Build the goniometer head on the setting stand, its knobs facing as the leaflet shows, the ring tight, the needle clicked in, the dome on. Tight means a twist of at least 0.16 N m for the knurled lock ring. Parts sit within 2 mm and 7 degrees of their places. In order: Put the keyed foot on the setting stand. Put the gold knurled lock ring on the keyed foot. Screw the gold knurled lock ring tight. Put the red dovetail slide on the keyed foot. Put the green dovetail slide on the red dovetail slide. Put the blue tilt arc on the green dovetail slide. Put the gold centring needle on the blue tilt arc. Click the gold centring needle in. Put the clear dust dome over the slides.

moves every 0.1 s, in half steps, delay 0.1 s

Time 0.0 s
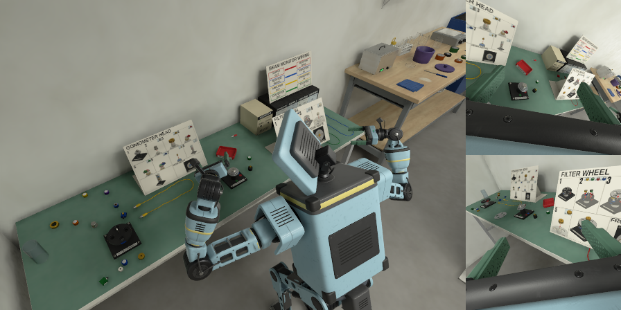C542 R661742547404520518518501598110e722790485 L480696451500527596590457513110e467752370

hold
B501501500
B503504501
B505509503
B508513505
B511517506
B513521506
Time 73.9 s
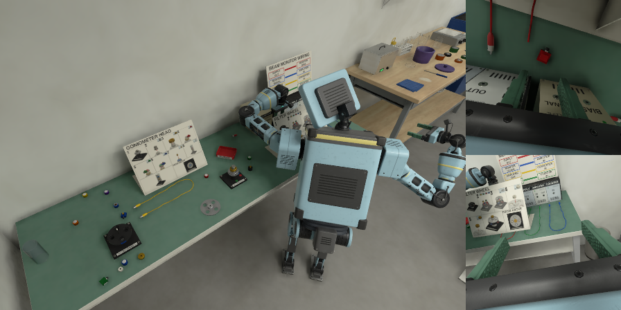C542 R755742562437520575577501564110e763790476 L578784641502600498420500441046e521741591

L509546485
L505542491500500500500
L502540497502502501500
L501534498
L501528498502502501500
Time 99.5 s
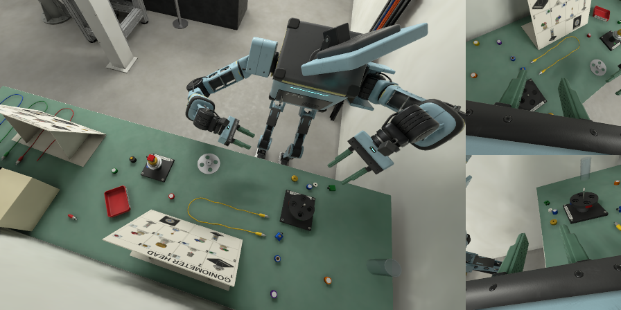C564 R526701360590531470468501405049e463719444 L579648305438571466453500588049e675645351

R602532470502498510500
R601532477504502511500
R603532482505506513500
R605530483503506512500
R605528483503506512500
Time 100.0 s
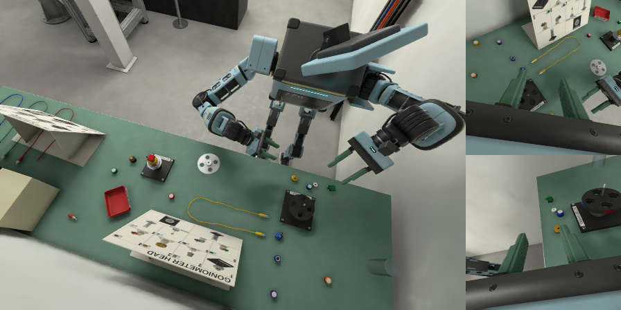C564 R557711352586543472469501405049e473723423 L579648305438571466453500588049e675645351

R605528481503504514500
R601528478503502514500
R602528476505500513500
R601528472505498513500
R598524465503492512500
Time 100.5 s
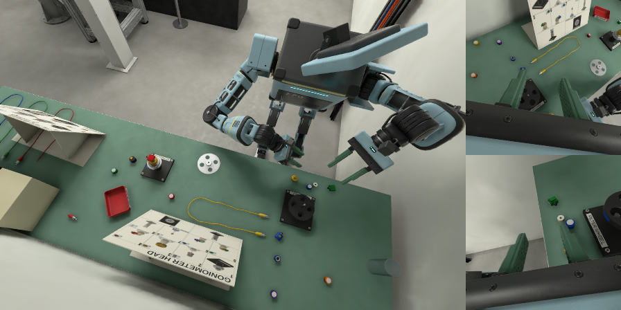C564 R582719347580553473467501406049e486724407 L579648305438571466453500588049e675645351

R597524457503486514500
R589520447502480514500
R582518441502474514500
R576526443501472513500
R570536450500476511500
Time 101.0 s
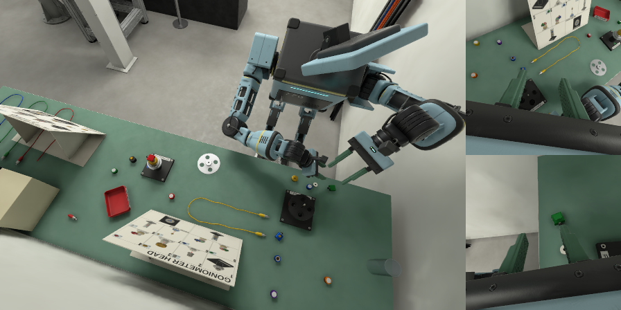C564 R609726332575565489485500401049e517716385 L579648305438571466453500588049e675645351

R553542466500484506500
R536540481499492503500
R518526491
R506508498
hold
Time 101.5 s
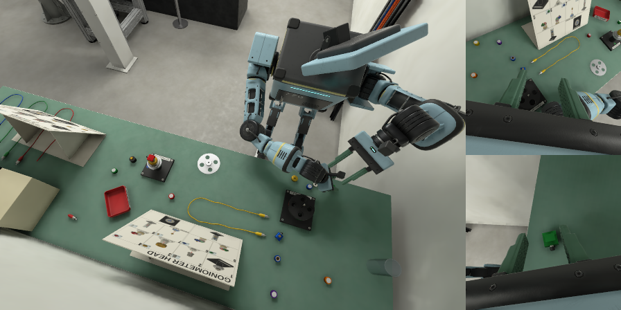C564 R620735326573568497495500400049e528715382 L579648305438571466453500588049e675645351

R498500501500500500500
R499504498
R504524494500498500500
R509544490500496500500
R514546492
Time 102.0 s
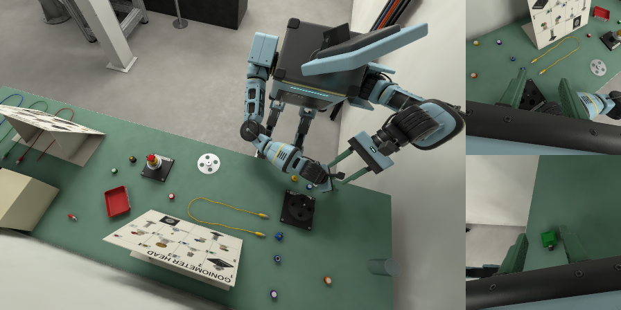C564 R620739325573568497497500400049e531716383 L579648305438571466453500588049e675645351

R514536497
R509520501
hold
hold
R499500498500500500465
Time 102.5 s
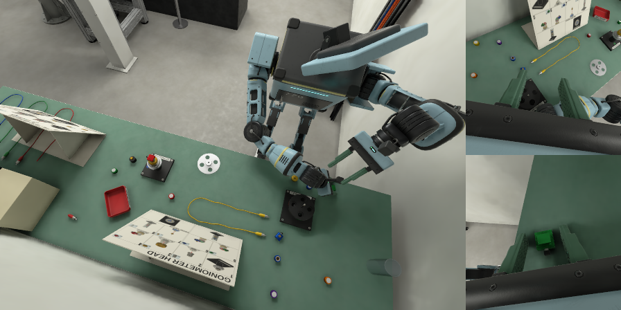C564 R622745324573568498497500400049e533718383 L579648305438571466453500588049e675645351

hold
R500500500
hold
hold
hold
R498468501
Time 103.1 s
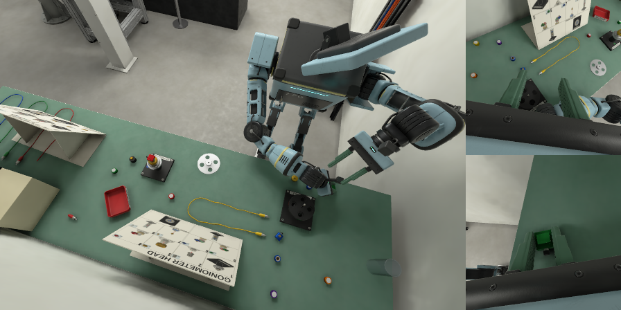C564 R622746324573568498497500400025e533718383 L579648305438571466453500588049e675645351

R488438503500502500500
R453438506500512500500
R418456511500522500500
R398468515500526500500
R395476517502526499500
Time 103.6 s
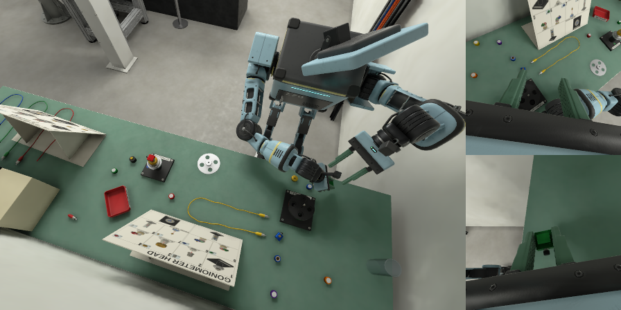C564 R610733326572568489486499401025e515716385 L579648305438571466453500588049e675645351

R394480515502528499500e408514544
R394484515502528499500
R392484516500528500500
R394484515500528500500
R394482515500528500500
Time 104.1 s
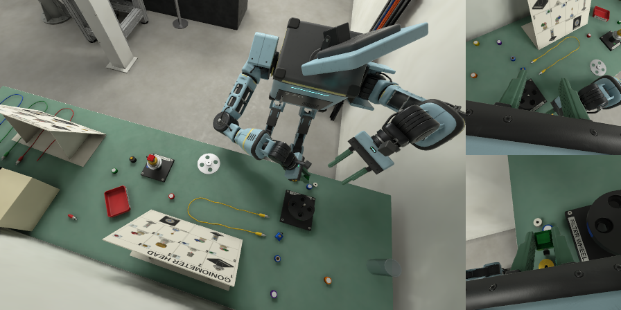C564 R580727331567568470460499408025e491718399 L579648305438571466453500588049e675645351

R395484517502526499500
R394484515503526501500
R392484516501528502500
R392484516500528500500
R392484516500528500500
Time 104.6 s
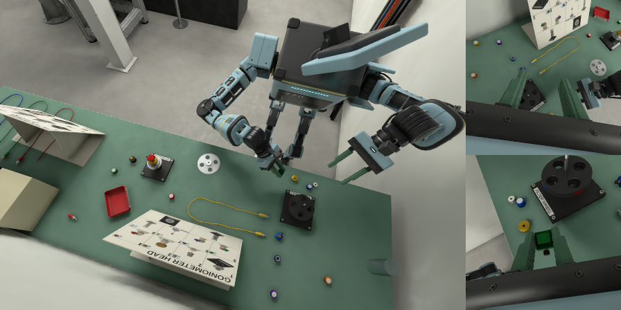C564 R551722335556568454437500422025e472715416 L579648305438571467453500588049e675645351

R392484516500528500500
R392484516500528500500
R391484518502528499500
R391484518502528499500e462466571
R390482516501528502500e466460570
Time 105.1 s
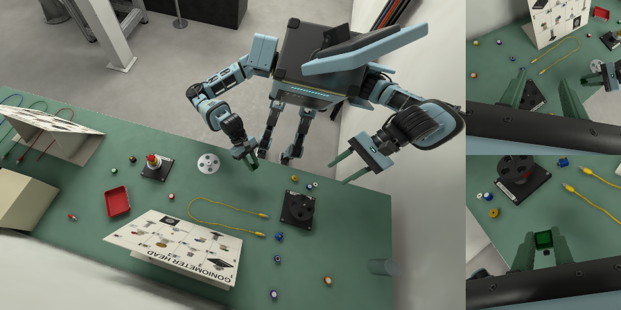C564 R524718339544568442420500440025e462710432 L579648305438571466453500588049e675644351

R393484517501528502500
R390484516500530500500
R391486518500528500500
R389484519500528500500
R389482519500528500500
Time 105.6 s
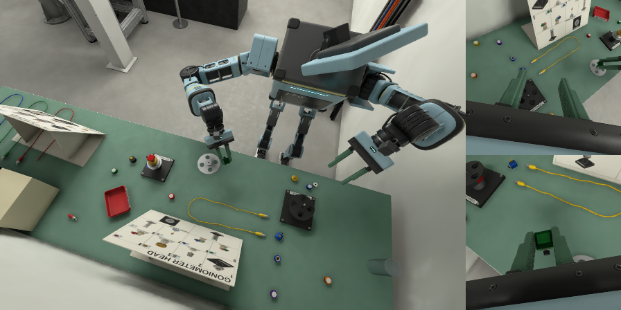C564 R491713345525568431406500466025e454698454 L579648305438571466453500588049e675645351

R391484518501528502500
R389484519501530502500
R389484519500530500500
R390484521500528500500
R390484521500528500500
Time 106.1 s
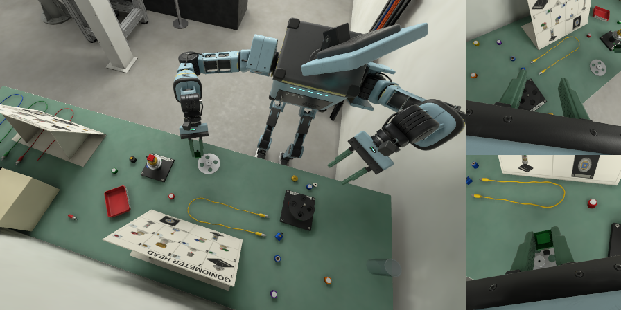C564 R464708350507568427401500490025e453692463 L579648305438571467453500588049e675645351

R389484519500528500500
R393490517501528502500
R392496516501528502500
R401506512500526500500
R414516507500522500500
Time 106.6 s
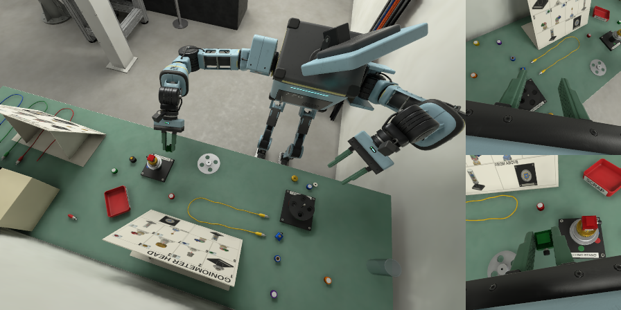C564 R433705355488568428401500516025e453688467 L579648305438571466453500588049e675645351

R441524498501516502500
R467528494501508502500e499508487
R484524493500504500500e500502494
R494512496500502500500
R497506499
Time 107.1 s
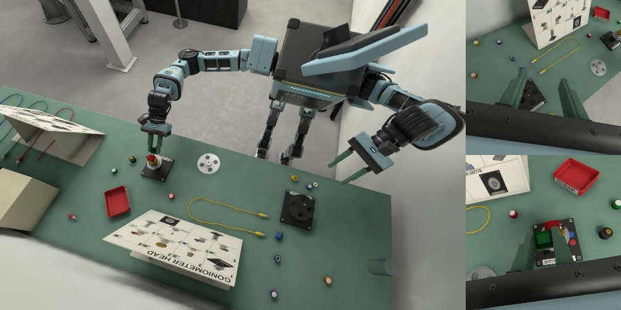C564 R419711355479568430404500528025e453690464 L579648305438571466453500588049e675645351

hold
hold
hold
R498500501
R494502502500502500500
R491504506500504500500
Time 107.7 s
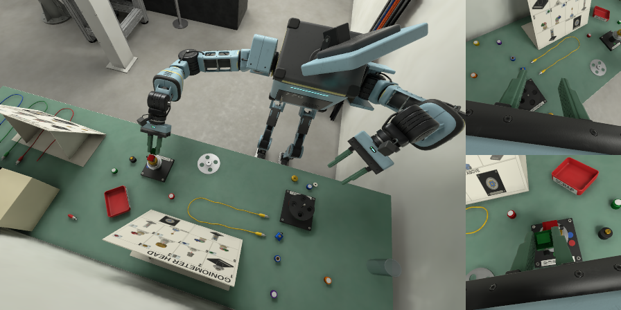C564 R418711355479568430404500529025e453691464 L579648305438571466453500588049e675645351

R491506506500506500500
R491506506
R493506503500502500500
R494508500500502500500
R499508496
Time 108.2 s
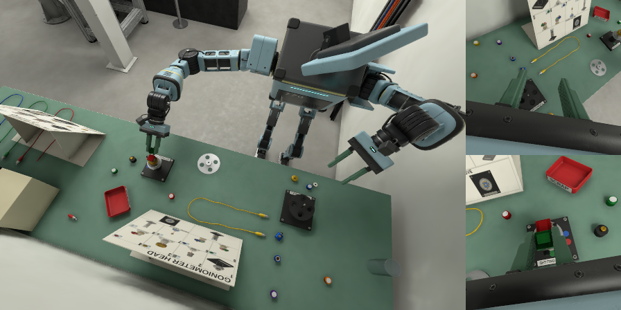C564 R416713356477568431405500532025e453690465 L579648305438571466453500588049e675645351

R498506494
R498504494
R498502494
hold
R500502494
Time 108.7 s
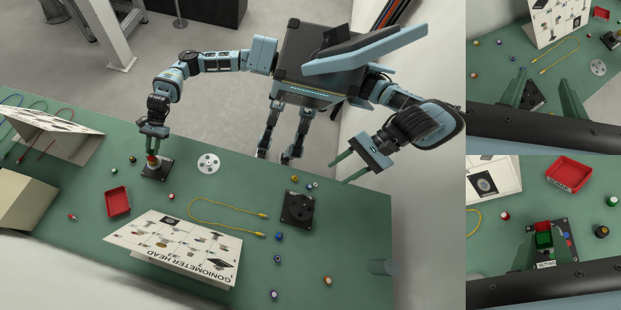C564 R415714355476568431405500532025e453692464 L579648305438571466453500588049e675645351

R500502494
R497502493
R496502491
R496502491
R498500490
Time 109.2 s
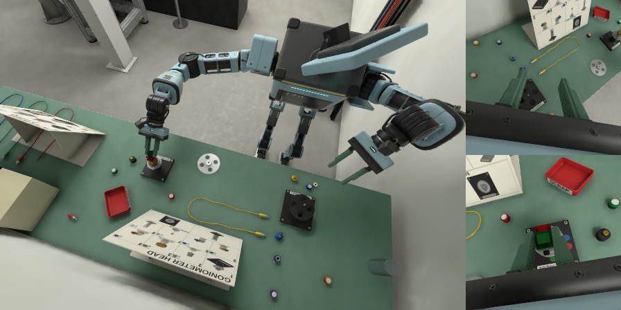C564 R415714353476568431405500532025e453693462 L579648305438571466453500588049e675645351

R498500490
R496500489
R496502489
R498500490
R498500494
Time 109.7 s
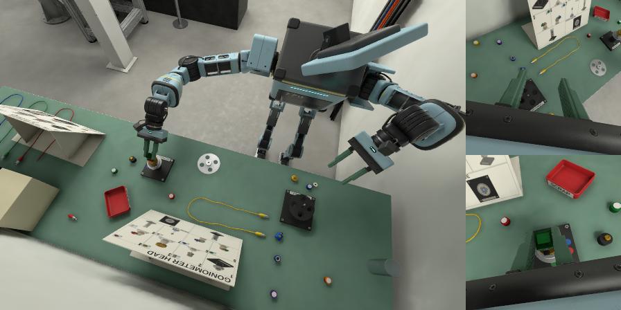C564 R414714350476568431405500532025e454694458 L579648305438571466453500588049e675645351

R499500496
hold
hold
R500500500500500500524
hold
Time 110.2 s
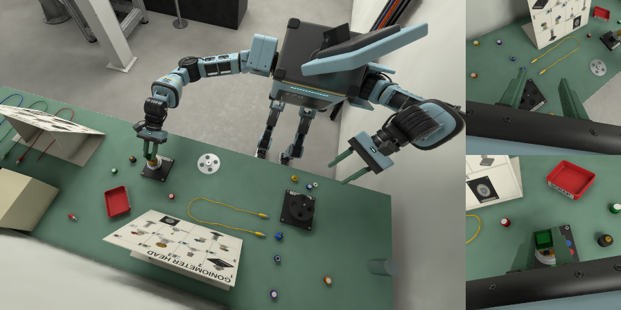C564 R414714350476568431405500532032e454695457 L579648305438571466453500588049e675645351

hold
hold
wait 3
R502490506
R505476513
R506464521
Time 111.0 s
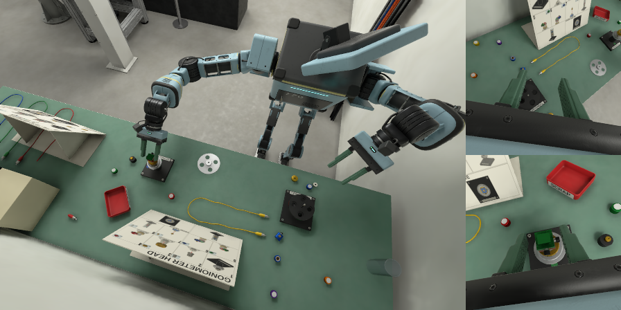C564 R414713351476568431405500532049e454694458 L579648305438571467453500588049e675645351

R508458525
R508460525
R506468519
R504484509
hold
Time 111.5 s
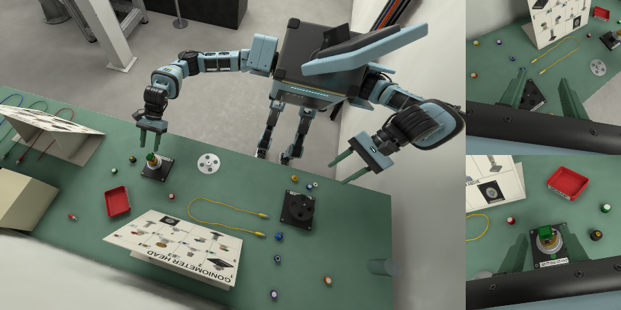C564 R416703356476568431405500532049e453690463 L579648305438571466453500588049e675645351

R500500500
hold
R504500499
R523504493502502499500
R548508485504504499500
R569510479504506499500
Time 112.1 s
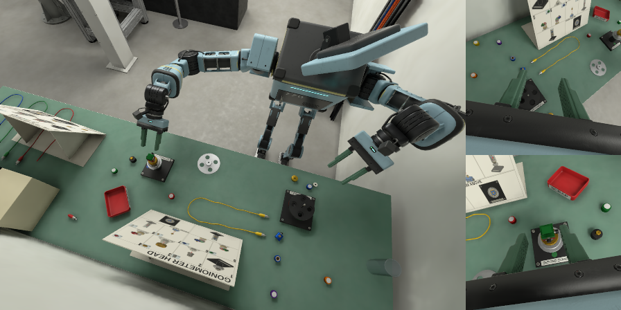C564 R420704356476569432406500533049e453690462 L579648305438571466453500588049e675645351

R578512475506508498500
R584512473506508498500
R586512472506506498500
R583514475506506498500
R577512477506508498500
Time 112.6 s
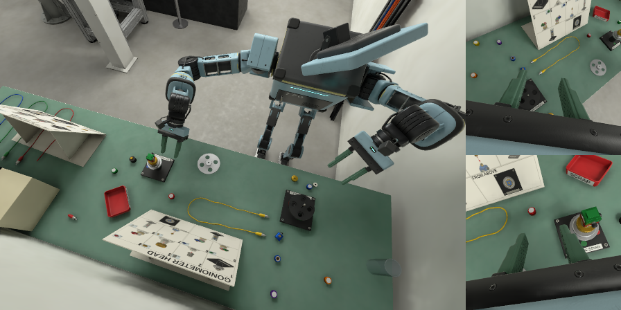C564 R441707348473573437408500540049e454695453 L579648305438571466453500588049e675645351

R563510481506506498500
R545508484504504499500
R525504492
hold
hold
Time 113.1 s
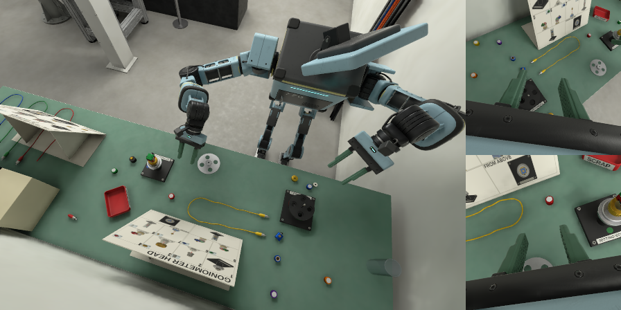C564 R454709345471575441410500544049e455698446 L579648305438571466453500588049e675645351

hold
B501500500
B509500500
B523500499
B538500498
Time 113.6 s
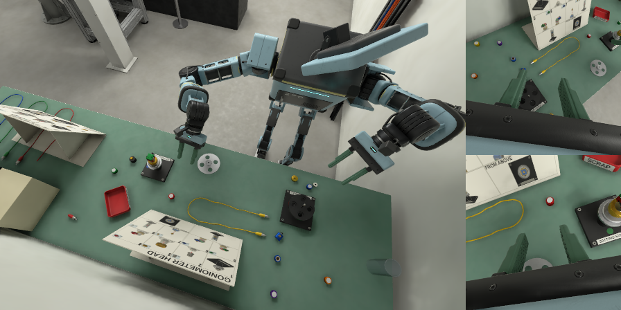C564 R453708342471574440410500544049e454698442 L578647302438570466453500588049e674644346

B550500498
B555499498
B553499498
B546500498
B534500499
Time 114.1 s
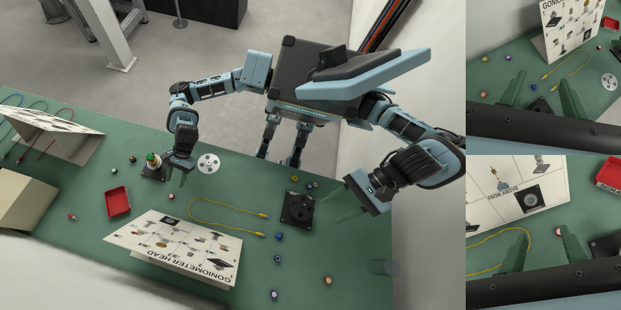C564 R443709315471575441410500544049e446698417 L568648274438571467453500588049e665645319

B518500499
R502496506
hold
hold
hold
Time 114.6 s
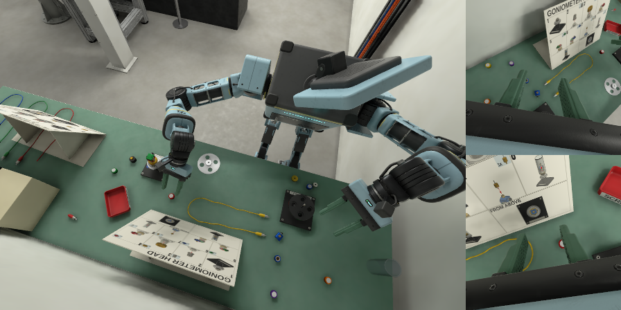C564 R442709312470575441410500545049e445698413 L567647271437571467454500589049e663644315

hold
hold
hold
hold
hold
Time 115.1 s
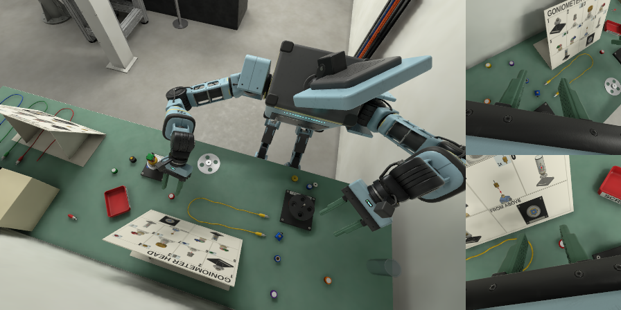C564 R442709311470575441410500545049e445698413 L567648270437571467454500589049e663645315

R527504487504502499500
R555510476506506498500
R579514466507506497500
R589516460509506494500
R595518457509506494500
